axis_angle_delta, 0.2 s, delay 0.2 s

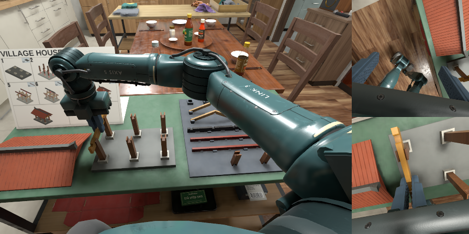R 530 24 119, 0 0 -100, -37 -93 0, 7. L 410 312 278, 1 1 -100, 58 -82 0, 110. Base. Head -26 43. Camera 104 -36 498, 66 -32 -68, -44 -90 0

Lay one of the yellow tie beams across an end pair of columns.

right position: 0.0 0.0 -0.1; gripper: 2.1
left position: 0.0 0.0 0.0
base: 0.0 0.0 0.0
